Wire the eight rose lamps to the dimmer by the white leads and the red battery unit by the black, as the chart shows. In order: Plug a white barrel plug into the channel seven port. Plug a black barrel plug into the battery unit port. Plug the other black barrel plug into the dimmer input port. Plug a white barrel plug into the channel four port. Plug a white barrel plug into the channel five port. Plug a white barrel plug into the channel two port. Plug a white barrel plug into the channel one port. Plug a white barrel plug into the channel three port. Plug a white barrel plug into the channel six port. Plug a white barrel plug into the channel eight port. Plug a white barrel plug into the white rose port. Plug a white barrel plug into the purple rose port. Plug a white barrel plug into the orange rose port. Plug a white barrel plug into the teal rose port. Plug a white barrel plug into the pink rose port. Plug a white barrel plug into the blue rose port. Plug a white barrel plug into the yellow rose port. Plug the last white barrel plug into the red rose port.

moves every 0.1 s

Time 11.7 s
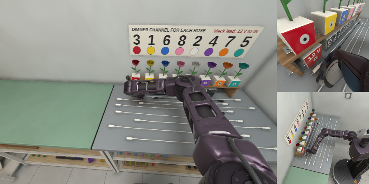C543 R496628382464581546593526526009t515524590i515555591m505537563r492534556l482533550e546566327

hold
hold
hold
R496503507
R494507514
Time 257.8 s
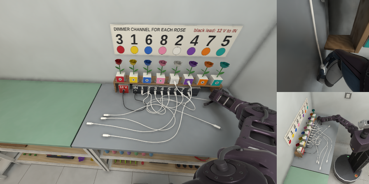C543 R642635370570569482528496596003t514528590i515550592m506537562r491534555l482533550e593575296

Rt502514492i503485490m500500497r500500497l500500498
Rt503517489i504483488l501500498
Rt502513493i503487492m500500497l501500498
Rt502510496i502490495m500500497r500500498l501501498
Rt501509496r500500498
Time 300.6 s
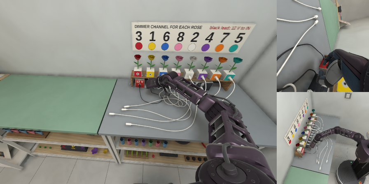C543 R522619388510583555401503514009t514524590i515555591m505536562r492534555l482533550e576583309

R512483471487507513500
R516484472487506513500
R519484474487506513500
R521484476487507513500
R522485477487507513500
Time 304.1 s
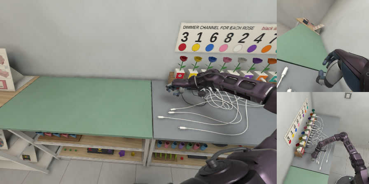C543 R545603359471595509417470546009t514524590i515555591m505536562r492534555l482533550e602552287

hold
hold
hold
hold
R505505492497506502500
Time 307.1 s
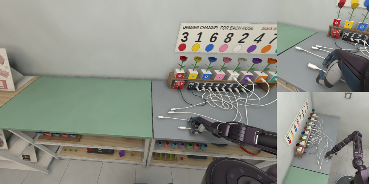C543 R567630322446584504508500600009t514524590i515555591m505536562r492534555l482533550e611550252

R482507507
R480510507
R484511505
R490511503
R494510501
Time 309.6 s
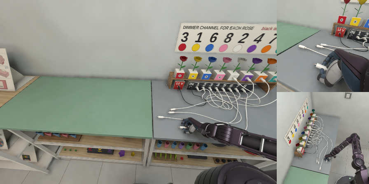C543 R559636325446584505508500600001t514529590i515548591m506536555r492534550l482534545e611561254

R500495501500501500500t501506497i501493496m500500498r500500498l500500498
R502485502499502501500r500501498l500501498
R506477506497506502500i501494497m500501498
R510476510495511504500
R512477516494516505500t501506498m500501499r499501499l500501500
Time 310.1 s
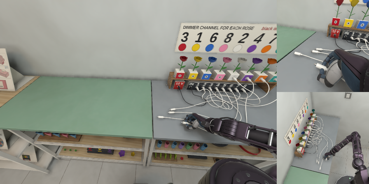C543 R563628328443582507519505598002t514529590i515548591m506537553r492534548l482535543e611554254

R511478520493518505500
R506480524493517505500t501507497
R500482527493517506500t502509496i502492496r500501499
R496484528493517505500t502510495i502491495
R494485529493517505500t502511494i502489494
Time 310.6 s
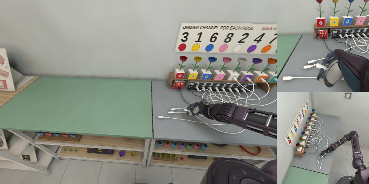C543 R564618341439578514546520586002t514529590i516548591m506538552r491536547l482535543e610552260

R493486529493517505500t502512494i502488493
R491487529493518505500t502513493i502487492
R491488529493518505500
R490488529493518505500
R492490523495514504500
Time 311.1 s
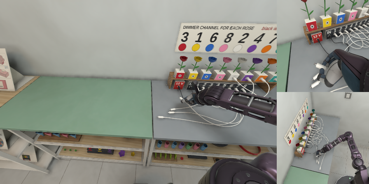C543 R560612356437574524567535566001t514529589i515548591m506538552r491536547l482535543e608554273

R495494512
hold
Rt502509496i502492495
Rt501505498i501495497
R499500500500500500500
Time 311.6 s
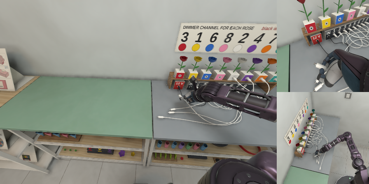C543 R560611357437574526569537563002t515529590i516548591m506538552r491536547l482535543e607555276

hold
hold
Ri501494497
B497495500
Rt501506497 B493486500
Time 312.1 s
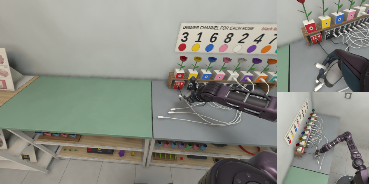C543 R560611357437574525569537563002t515529590i515548591m506538552r491536547l482535543e608555276

B488476500
B484468500
B480460500
B477454500
B474449500
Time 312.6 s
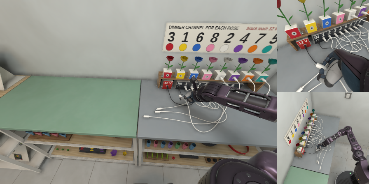C543 R560611357437574525569537563002t515529589i515548591m506538552r491536547l482535543e604555276

B472446500
B472445500
B472444500
B474447500
B476452500
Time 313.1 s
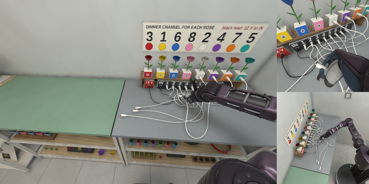C543 R560611357437573525568537563002t515529589i515548591m506538552r491536547l482535543e603555276

B478456500
B482464500
B486473500
B490481500
B495490500
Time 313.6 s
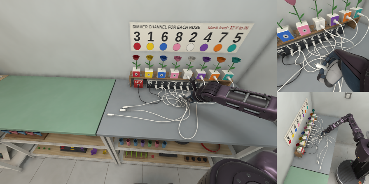C543 R559611357437573526568537563002t515529589i515548591m506538552r491536547l482535543e605555276

hold
hold
hold
hold
hold
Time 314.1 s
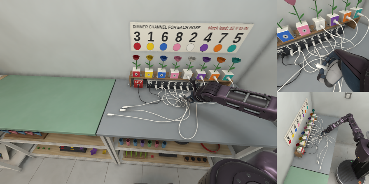C543 R560611357437574526568537563002t515529589i515548591m506538552r491536547l482535543e607555276

hold
hold
R496496510497507502500
R493492521495513504500
R490490528493517505500
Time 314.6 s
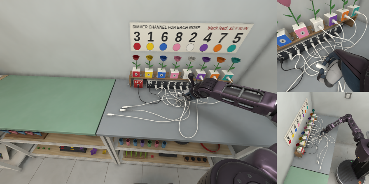C543 R559610362437573528572541556002t515529589i515548591m506538552r491536547l482535543e605555280

R491490528493517505500t501508497i502492496
R491490528493517505500t501510495i502490494
R492490528493517506500t501512494i502489493
R493491528493517505500t502513493i502488492
R495492528493517505500t502514493i502487492
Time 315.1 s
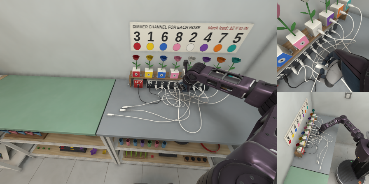C543 R555605377441571538580555524001t514529589i516548591m506538552r491536547l482535543e597556295

R498495529493517505500t503515492i502486491
R502498529493517505500t503516492i503485491
R507501527494517505500i502485491
R511504525494517505500
R511506523495513504500
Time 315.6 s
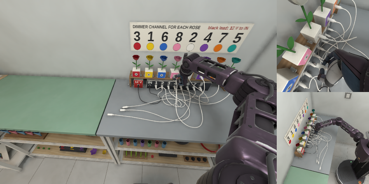C543 R559605392446570546577563493001t514530589i516548591m506538552r491536547l482535543e587556308

R507504521497509502500t503514493i503486492
R503502513
Rt502513494i502487493
Rt502511495i502489494
Rt501506498i501493497
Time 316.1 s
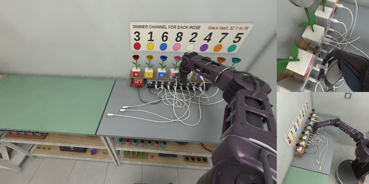C543 R560607396448571548576564488001t514529590i517548592m506538552r491536547l482535543e581557312

R500499499t502504498i500495497
hold
hold
Ri500495498
Rt501506498
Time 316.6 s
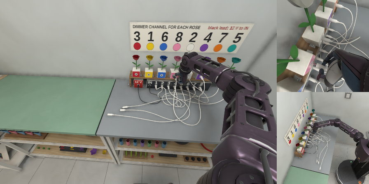C543 R560607396448571548576564488002t515528590i515548592m506538552r491536547l482535543e581557312

R499500499t501507497i500495497
R498501500
R497501501t501506497
R497500502500499500500
R499499502i501494497
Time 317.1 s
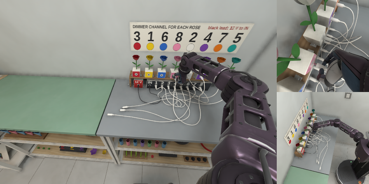C543 R560607397448571547576564489002t515529590i515549591m506538552r491536547l482535543e580557313

R499499503t501507497i501493497
R499498503
R499498502
R500498501
Rt502508497i502492496
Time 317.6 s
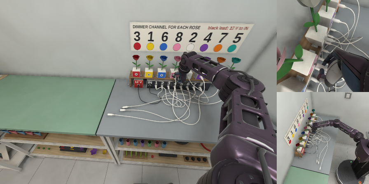C543 R560607399447571547576564489002t514529590i515548592m506538552r491536547l482535543e579557314

Rt502509496i502491495
Rt502511495i502490494
Rt502511494i502488493
Rt502513493i502487492
R499499501
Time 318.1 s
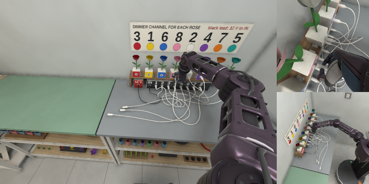C543 R560607399447571547576564489001t514529589i515548591m506538552r491536547l482535543e579557314

R499498503
R499498504t503512494e495496504
R499499504
hold
R498499503
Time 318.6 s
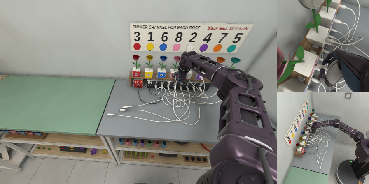C543 R560607400448571547576564489001t513530589i516548591m506538552r491536547l482535543e578556315

hold
hold
hold
R499499501t502506498i501493497
R500499499t500499500i500499500
Rt500498500i500502500
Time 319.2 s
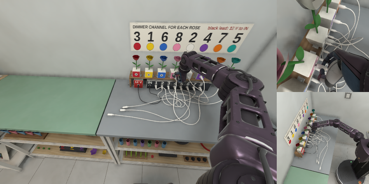C543 R561607400448571547576564489003t513528590i516549592m506538552r491536547l482535543e578556315

R499499500500500500500t500496500i500504500
Rt500496501i500504499
Rt500497500
Rt500499500i499503500m500499502r500500501l500500501
Rt501500500m500500505r500499503l500498502
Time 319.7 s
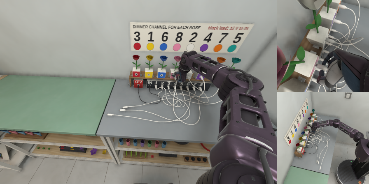C543 R560607400448571547576564489009t513524590i516554591m506537553r491536547l482535543e578556315

Rt501499500m500500505r500498506l501498505
Rt501499501m500500505r500500504l500499503
Rm500500505r500500502l500500502
Rm500499504r500500502l500500501
hold
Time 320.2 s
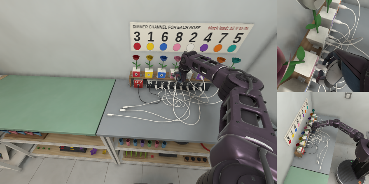C543 R560607400447571547576564489010t514524591i515555592m506537561r492534553l482533547e578556315

R500499498l500500501
Rm500500501r500500502l500500501
R500499498l500500501
hold
Rl501500501
hold
R500500498501501500500
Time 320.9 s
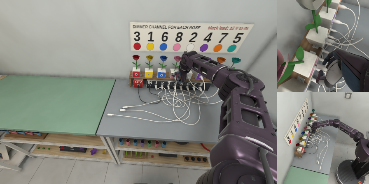C543 R561607399448571547576564489010t514524591i515555592m506536562r492534555l482533549e578556314

R500502496502503500500
R501502495503503500500l500499501
hold
hold
hold
Rt500505500i500495500
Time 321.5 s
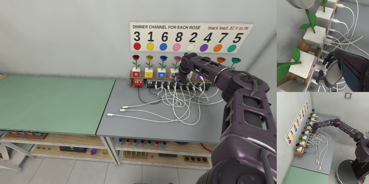C543 R561607399449569551576564488010t514524591i515555592m506536562r492534555l482532550e581557313

hold
Ri500495500
Rt500498499i500499499
Rt501504497i501495497m500500499r500500499l500501499
Rt502513493i503488492m500500497r500500498l501500498
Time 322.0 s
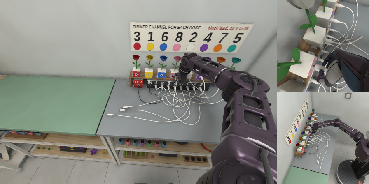C543 R561607399449569551576564488004t514526590i515550591m506536562r492534555l482533550e581557313

Rt503521488i504482487
Rt503520488i504483488m500500497r500500498l501500498
R500500499t503522486i504481487m500500497r500500498l500500498
Rr500500498
Ri504482487m500500497r500500498l500500498
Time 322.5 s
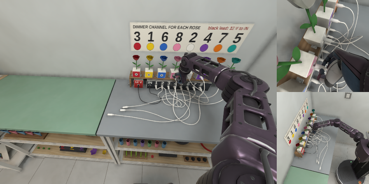C543 R561607399449569551576564489001t514528590i516548591m506537558r492534552l482533547e581557313

Rt503519488i503483488r500500498
Rt503517489i503485490m500500497r500500498l501501498
Rt503515491i503487492r500500498
Rt502513492i502488493r500500498l500501498
Rt502512493i502490494m500501499r500501498
Rt502511494m500501499
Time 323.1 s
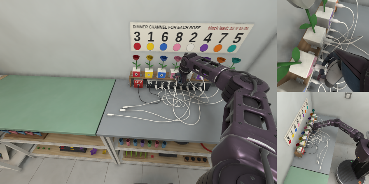C543 R561607399449569551576564488002t514528590i517548591m506537554r492535548l482534544e581557313

Ri501491495l500501499
Rr499501499
hold
hold
R498497500
R497495500
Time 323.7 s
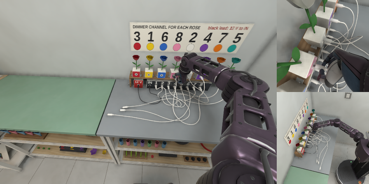C543 R561607399449569551576564488002t514528590i515548591m506538553r491536547l482535543e580557313

hold
R498497501
hold
Rt503512494i502490494
hold
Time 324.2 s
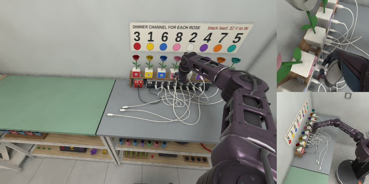C543 R561606399449570551576564488002t514528590i516548591m506538553r491536547l482535543e580556313

hold
R498498501t503518489i503484489
R497498501t504521486i504481485
R497498503t504523485i504479485
R497499504
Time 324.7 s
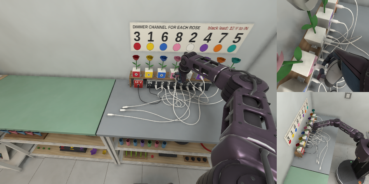C543 R560606399449570551576564488001t514529590i515548591m506538553r491536547l482535543e580556314

R498499506
R498499508i505479483
R498499509
R498499509
hold
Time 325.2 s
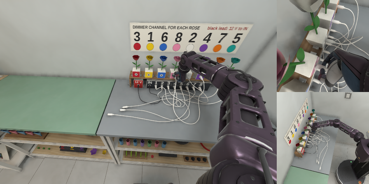C543 R561606401449570551576564488000t513530590i515549592m506538553r491536547l482535543e578557316

hold
hold
hold
R498499500
R498499497
R498499496
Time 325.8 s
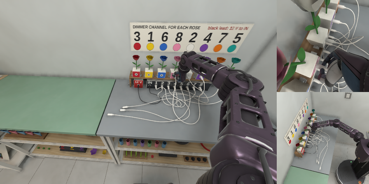C543 R560606400449569551576564488000t514530590i515548592m506538553r491536547l482535543e578557314

hold
hold
hold
Rt502512494i502488493
Rt499500500i500499500
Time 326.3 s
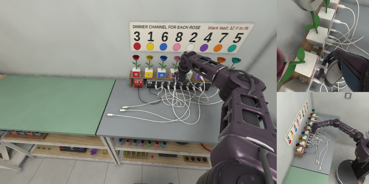C543 R560606400449569551576564488001t515530590i516549592m506538553r491536547l482535543e579556314

Rt500498500i500502500
Rt500496500i499504500
Rt500494500i499506499m500499502r500500501l500500501
Rt500495500m500500505r501498503l501498502
Rt500498500m500499506r500499505l500498504
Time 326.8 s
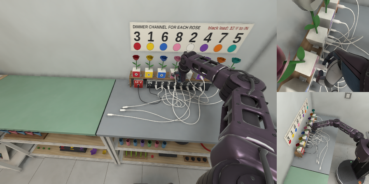C543 R560606400449569551576564488010t514523590i515555591m506537556r492534549l482534544e579556314

Ri499500500m500499506r500499503l500499503
Rm500500504r500500502l500500502
Rm500500503r500500502l500500501
R499499499l500500501
Rr500500502l500500501
R501495494r500500502l501500501
